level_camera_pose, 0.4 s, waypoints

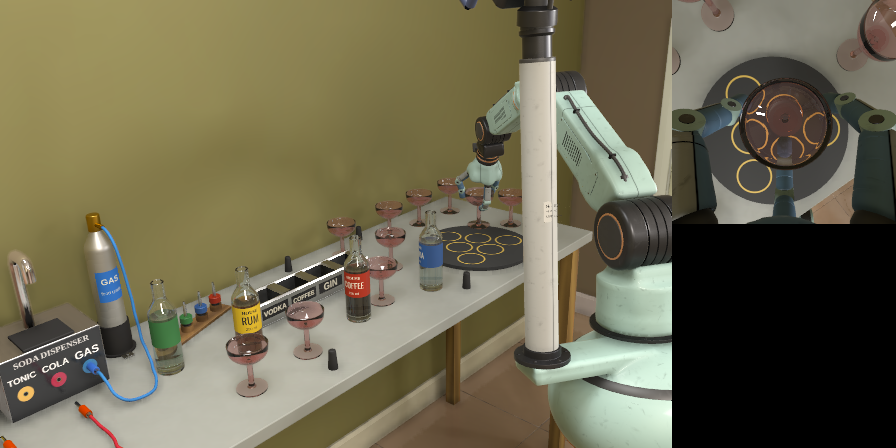R 369 642 1842, -4 90 44, 91 21 -34, 67, tips 0 -46 146, 41 24 147, -26 16 148. Base. Camera 776, -2 35 94, 100 6 0
R592660711496590544591521466067t500500500i500500500m500500500 B500500500

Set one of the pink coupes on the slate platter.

R592661711496589544591522465052t500504500i494495499m505497499
